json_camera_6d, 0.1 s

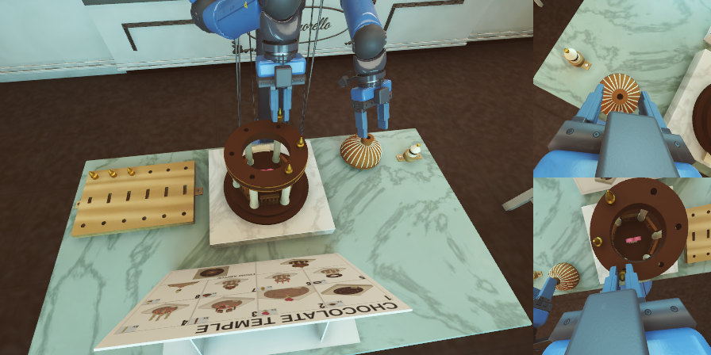R 30 -144 580, 3 77 64, -99 11 -8, 15. L 300 -138 719, 24 85 47, -89 39 -25, 63. Base. Camera 635, 1 -53 -85
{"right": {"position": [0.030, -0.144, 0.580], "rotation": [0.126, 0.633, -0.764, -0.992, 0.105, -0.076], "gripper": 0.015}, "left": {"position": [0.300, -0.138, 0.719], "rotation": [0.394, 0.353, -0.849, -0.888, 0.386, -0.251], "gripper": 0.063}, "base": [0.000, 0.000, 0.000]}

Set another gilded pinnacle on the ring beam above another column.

{"right": {"position": [0.030, -0.141, 0.585], "rotation": [0.126, 0.632, -0.764, -0.991, 0.109, -0.074], "gripper": 0.010}, "left": {"position": [0.300, -0.139, 0.719], "rotation": [0.393, 0.353, -0.849, -0.888, 0.386, -0.251], "gripper": 0.063}, "base": [0.000, 0.000, 0.000]}
